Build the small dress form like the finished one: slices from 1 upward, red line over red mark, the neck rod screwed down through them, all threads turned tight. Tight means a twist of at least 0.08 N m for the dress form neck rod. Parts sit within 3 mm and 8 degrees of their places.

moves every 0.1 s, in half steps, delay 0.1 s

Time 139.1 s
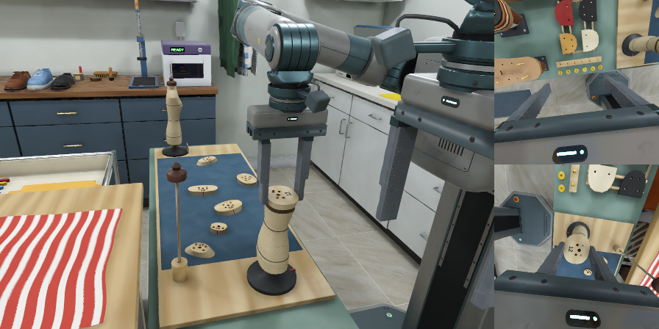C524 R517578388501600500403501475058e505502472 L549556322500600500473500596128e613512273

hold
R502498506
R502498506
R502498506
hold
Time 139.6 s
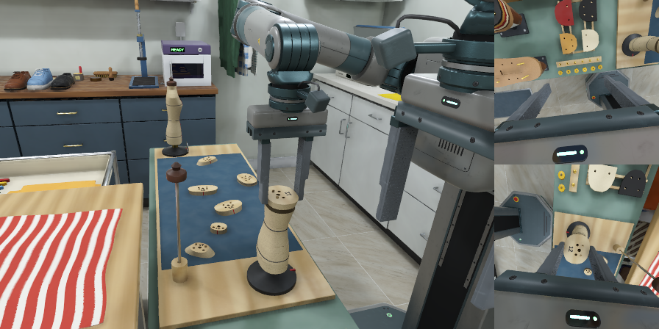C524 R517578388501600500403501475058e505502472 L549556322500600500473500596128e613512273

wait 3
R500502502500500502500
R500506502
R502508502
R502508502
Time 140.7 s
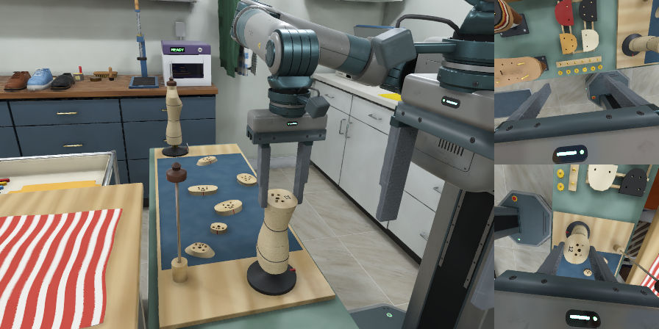C524 R517580388500600500403500475058e504503472 L549556322500600500473500596128e613512273

hold
hold
R502500502500500500514
hold
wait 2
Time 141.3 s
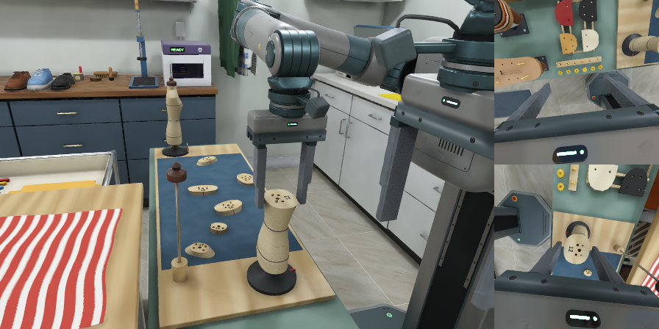C524 R517580388500600500403500475072e504503472 L549556322500600500473500596128e613512273

R499486514
R491464535500504500500e502474532
R485450569500512500500
R480458607500524500500
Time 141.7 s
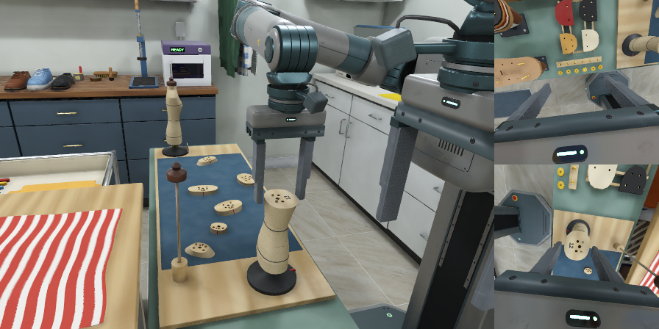C524 R516577391500600500403500476072e504502474 L549556321500600500473500596128e613512273

R478486637500534500500
R479514651500542500500
R481536653500550500504e504514647
R483548649500554498500
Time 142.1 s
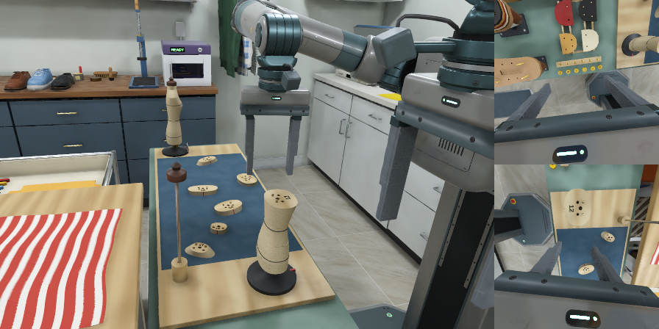C524 R513575413499600500400499496072e504499494 L549556322500600500473500596128e613512273

R486554647500558498510
R488556647502562498500
R488558647502564500506e532536637
R485556647502564500500e542534637
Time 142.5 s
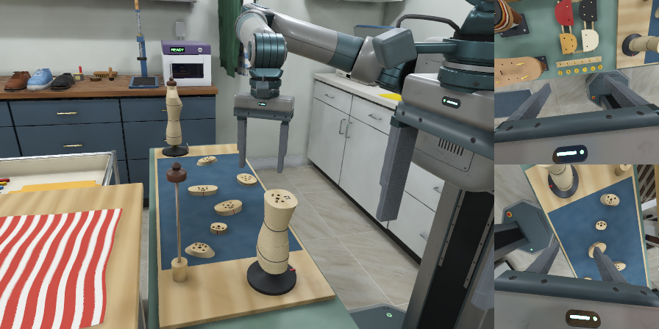C524 R510585438500600499405500531088e506504519 L549556322500600500473500596128e614512273

R486556645500562500503
R488556645500560500500
R488558645502556500500
R488560645502552500500
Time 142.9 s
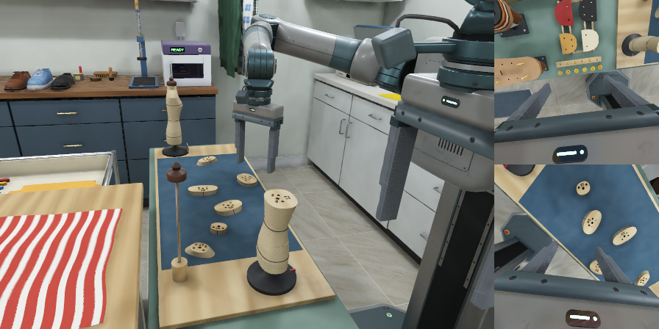C524 R507596466500600499425500566091e518513549 L549556322500600500473500596128e614513273

R486564643502548500500e578548612
R486570641502542500500e581548602
R487572625502532500500e574542585
R491568600
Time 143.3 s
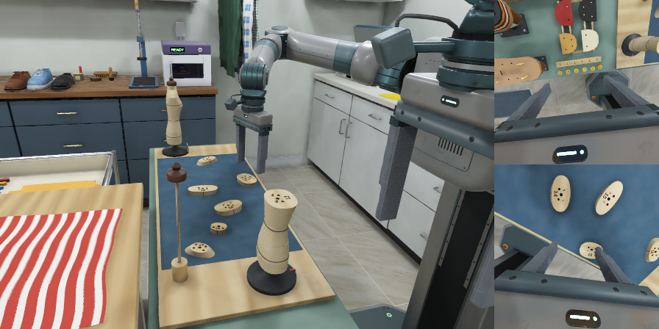C524 R504606487500600500443500582091e529519564 L549556322500600500473500596128e613513273

R493556570
R495540542
R496524522
hold
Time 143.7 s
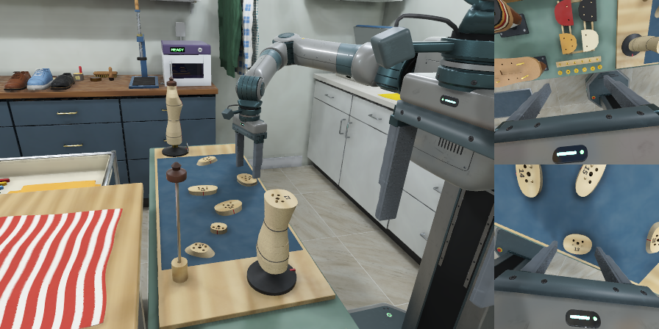C524 R503616499500600500447500585091e537525573 L548556322500600500473500596128e613512273

hold
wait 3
R502498498
R502498496
hold
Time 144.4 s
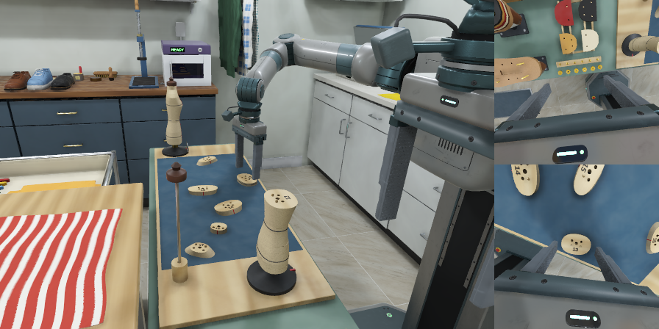C524 R503616499500600500447500585091e537526573 L549556322500600500473500596128e613512273

hold
hold
R502512500
R502524500
R502534500498502500500
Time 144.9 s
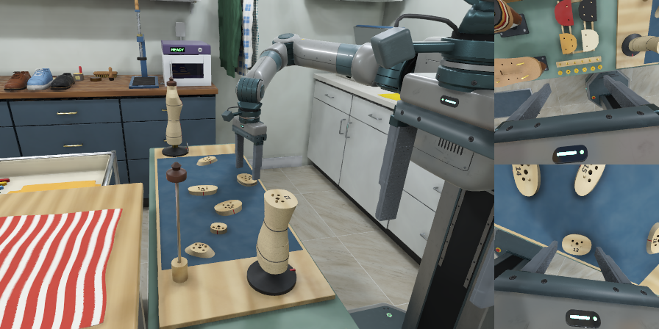C524 R503617499500600501447500585091e537526573 L549556322500600500473500596128e613512273

R502532498
R502524500
R502516500
R502508500
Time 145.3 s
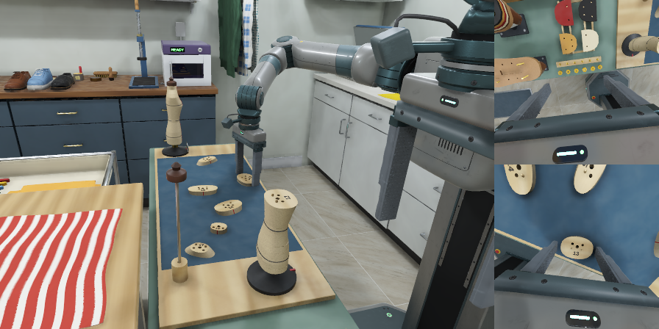C524 R503623499500600500448500585091e536528572 L548556322500600500473500596128e613512273

R502504500
hold
R500500500
R500500500500500500480
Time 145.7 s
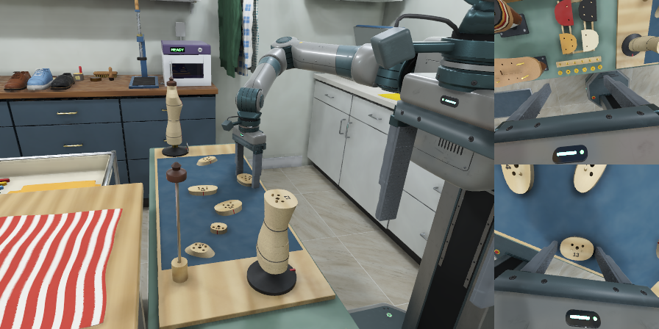C524 R503624499500600500448500585091e536528572 L549556322500600500473500596128e613512273

hold
R502498500
hold
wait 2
R507464484
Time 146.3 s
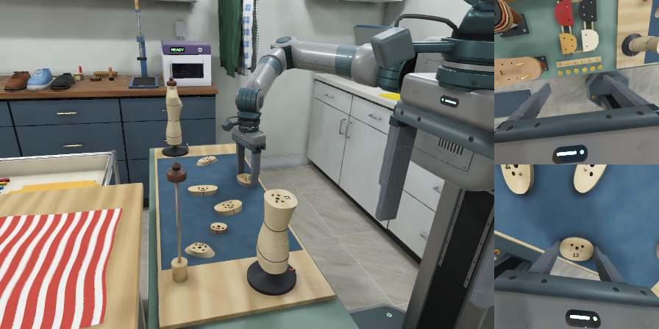C524 R503624499500600500448500585075e536529572 L549556322500600500473500596128e613512273

R511430465e483470483
R515398433500504502500e466450466
R519390407502506500500
R520396383500510500500
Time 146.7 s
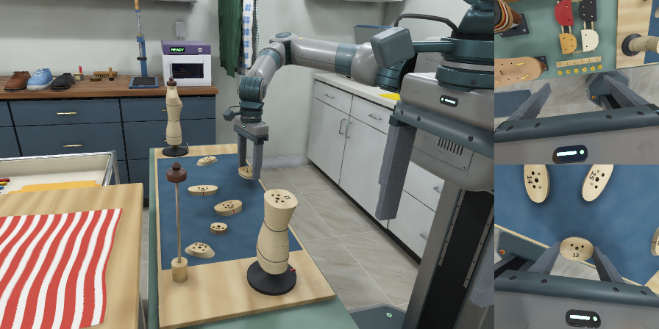C524 R505610490499600500449500586075e532522568 L549556322500600500473500596128e613512273

R519408367500510498500
R518422359500512498500
R516430353500512500500e417444368
R517434351500514500500e426442360
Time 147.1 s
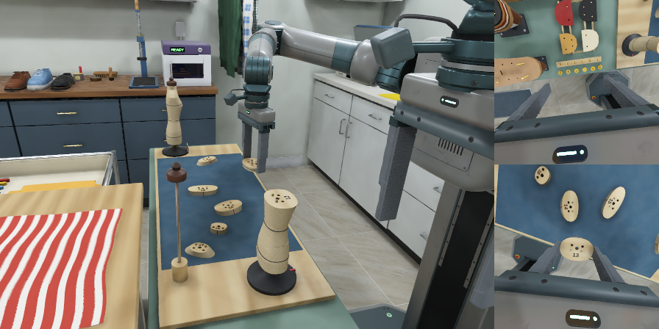C524 R507596466500600501455499589075e518513549 L548556322500600500473500596128e613512273

R519436349498514500500e436446353
R519436349498516500500e448448354
R519434351498514500500e460448355
R520434353498514500500e470450354
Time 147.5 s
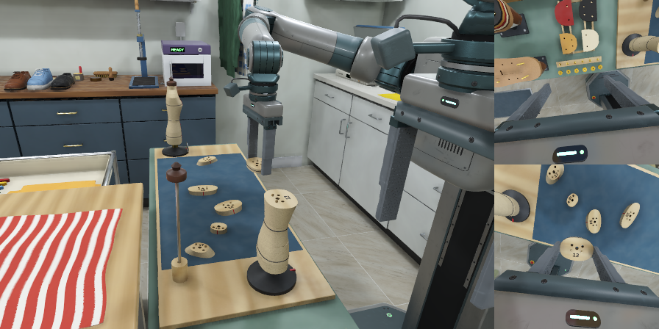C524 R510586444500600501462499593075e510505530 L549556322500600500473500596128e613512273

R520432353498514500500e480452354
R522434353498514500500e490456353
R521436351498512500500e498460352
R523446349498510502500e507466350
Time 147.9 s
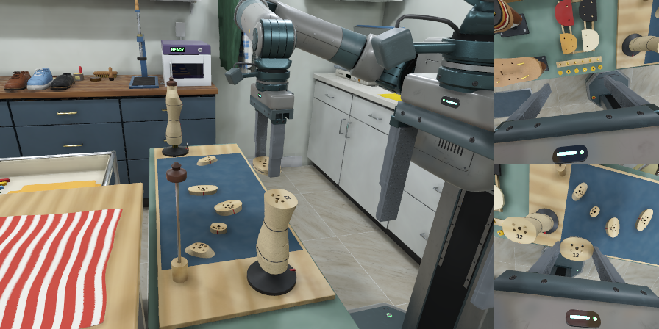C524 R513575418500600501470499595075e506496505 L549556322500600500473500596128e613512273

R523462351498508502500
R519492373498506502500
R515518403498504500500
R508530442
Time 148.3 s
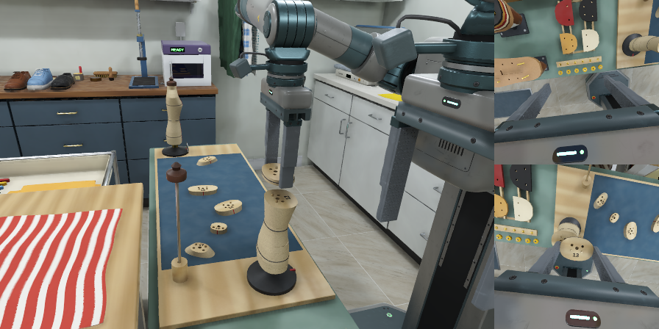C524 R516570393500600501475499597075e507491479 L549556321500600500473500596128e613512273

R506528472498502500500
R503516490
hold
hold
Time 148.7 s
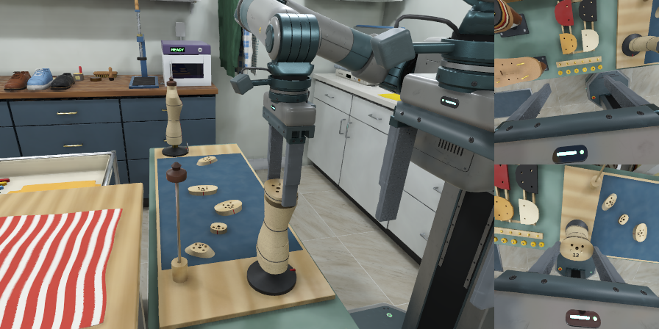C524 R517575387500600500476500597075e507495471 L549556322500600500473500596128e613512273

hold
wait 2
R502498504
R502498506
R501498508
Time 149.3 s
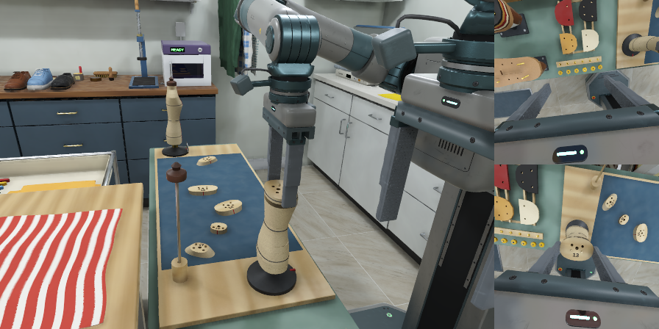C524 R517575387500600500476500597075e507495471 L549556322500600500473500596128e613512273

R502498506
hold
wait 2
R502502502
R502504502
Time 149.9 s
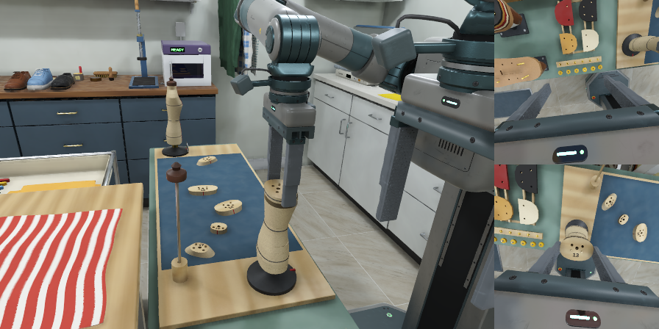C524 R517575388500600500476500597075e507495472 L549556322500600500473500596128e613512273

R502508502
R502508502
R502508502
R502506502
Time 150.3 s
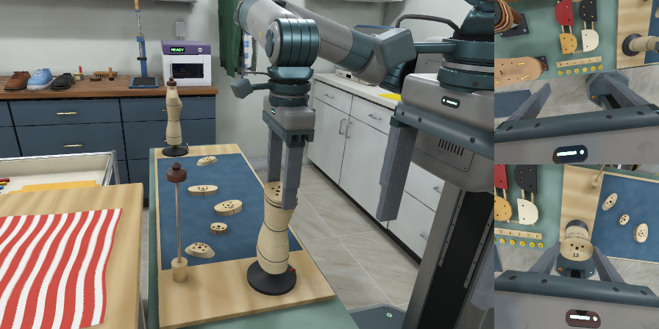C524 R517577388500600500476500597075e507496471 L549556322500600500473500596128e613512273

R502504502
hold
hold
R502500504500500500514
hold
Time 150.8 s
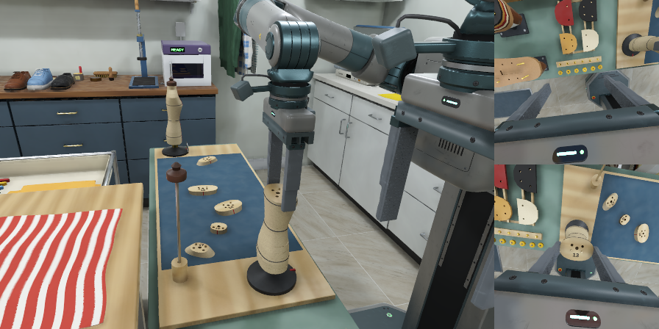C524 R517577388500600500476500597075e507496471 L549556322500600500473500596128e613512273

hold
hold
R496482502500502500500
R484452501500506500500
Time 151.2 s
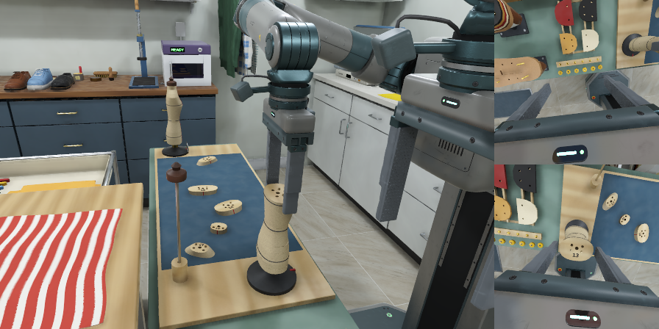C524 R517577388500600500476500597089e507496471 L549556322500600500473500596128e613512273

R467434516500514500500e509466519
R452440551500524502500
R443470592500538502500
R441506624500550500500
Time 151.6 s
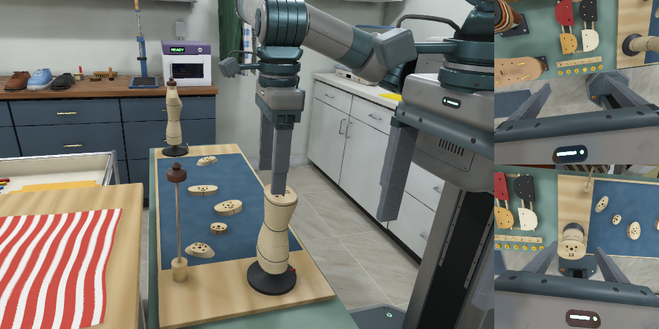C524 R510568394499600500488500599089e507491479 L549556321500600500473500596128e613512273

R444536640500562500504e489514628
R448556643500568500500e495520628
R454568639500572500503e499526622
R456576635500574500500e502536616
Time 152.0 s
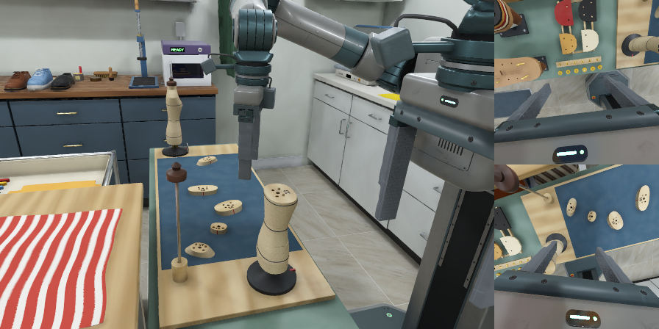C524 R500576418500600500526500596096e506493502 L548556322500600500473500596128e613512273

R459586631500574500500e504542609
R461596626500572500500
R468608616500568500500
R475620604502560500500
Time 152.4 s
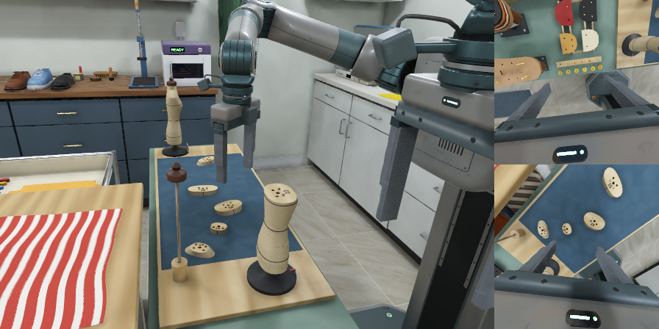C524 R494589437500600500560500580096e507499516 L549556322500600500473500596128e614512273

R482622589502548500500
R489614569500532500500e501560542
R494590550500520500500
R498562532
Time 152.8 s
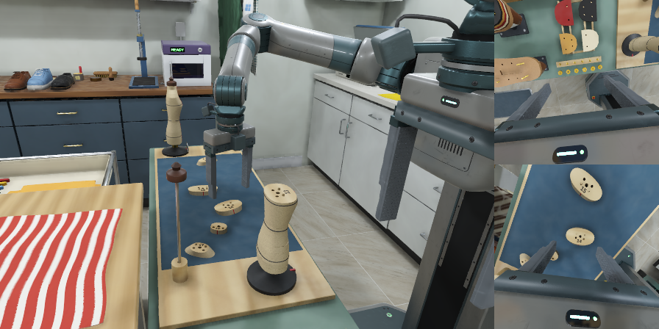C524 R490612452501600500580500559096e508512529 L548556322500600500473500596128e614512273

R501534518
R501516508
hold
hold
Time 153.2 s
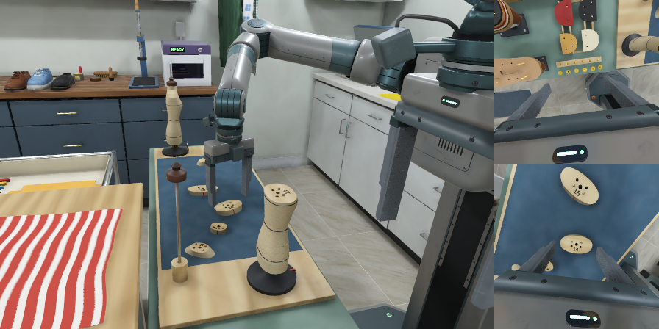C524 R490616454500600500581500558096e508514530 L549556322500600500473500596128e613512273

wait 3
R502498500
R500498498
hold
hold
R502498500
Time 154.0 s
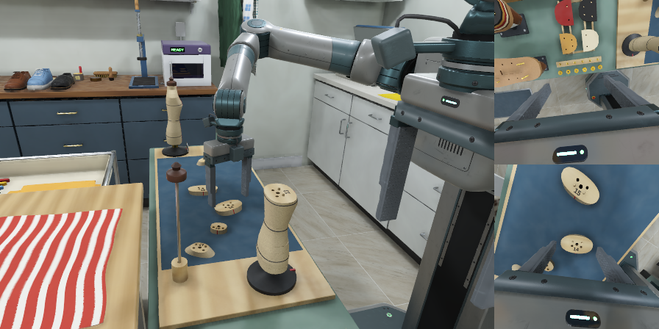C524 R490616454500600500581500558096e508515530 L549556322500600500473500596128e613512273

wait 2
R502510502
R502524502
R502534502
R502534502
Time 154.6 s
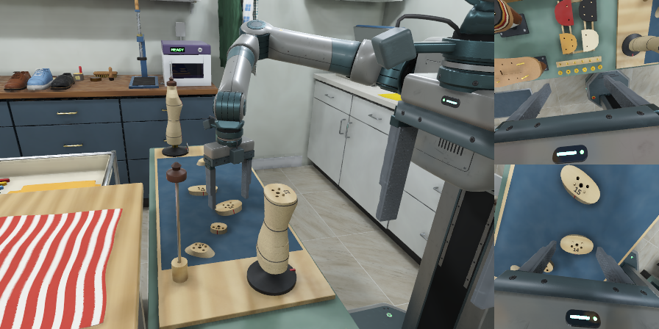C524 R490619454500600500581499558096e507516529 L549556322500600500473500596128e613512273

R502526502
R502518502
hold
R502504500
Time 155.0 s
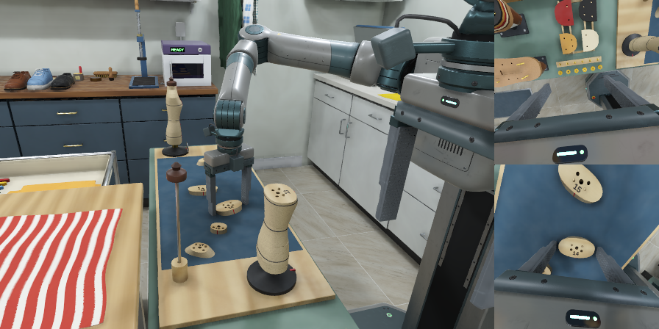C524 R490624454500600500581499558096e507519529 L549556322500600500473500596128e613512273

hold
R502500500500500502481
hold
R502498502
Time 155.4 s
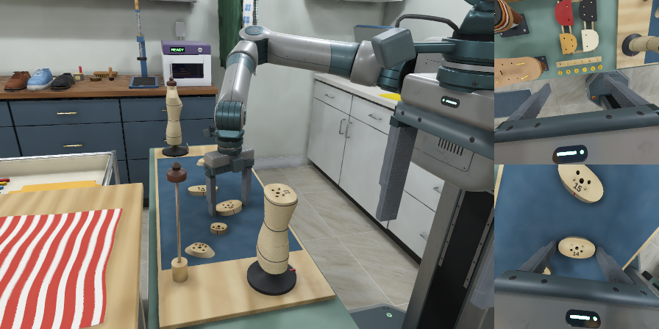C524 R490624454500600500581500558096e506519528 L549556322500600500473500596128e613512273

hold
hold
hold
hold
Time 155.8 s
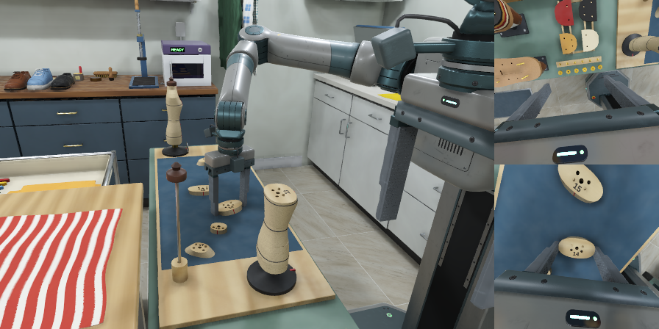C524 R490624454500600500581500558082e507519529 L549556322500600500473500596128e613512273

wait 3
R504460494500496500500
R509422487500492500500e504456494
R514378471498478500500e509430493
R521358459500464500500e508422478
R524352442500450500500e505422464
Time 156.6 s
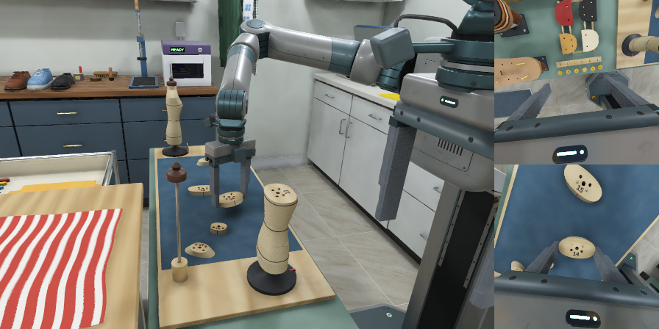C524 R492611451499600500577501564082e508509528 L549556322500600500473500596128e613512273

R527358426500442498500e500428446
R533374406500434498500e495436425
R538388390500430498500
R543404379500428500500
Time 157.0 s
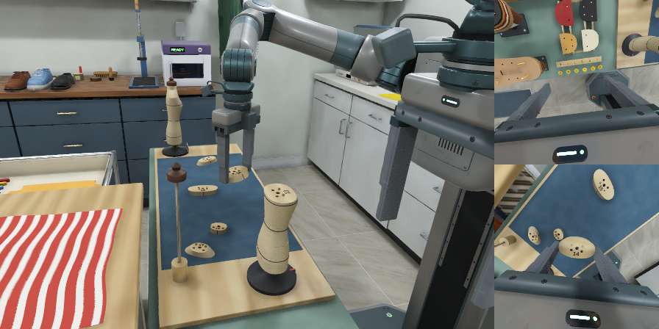C524 R495590440500600500555500584082e508500521 L549556322500600500473500596128e613512273

R545414373500428500500
R549422369500428500500e495466375
R554428365498432500500e501470370
R562442362498438500500e506476364
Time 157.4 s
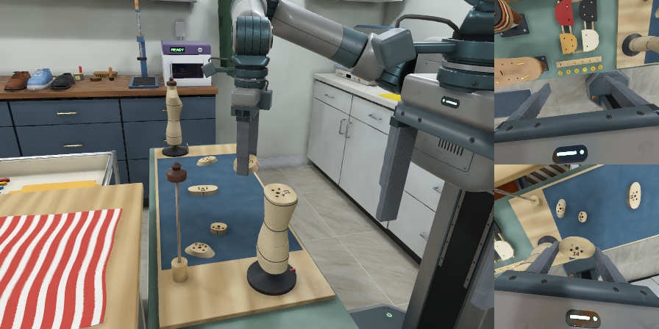C524 R504573415500600501509499600082e507491496 L549556322500600500473500596128e613512273

R564460364498446500500e510488364
R558490386500460500500
R548518413498474500500
R532532448498486500500
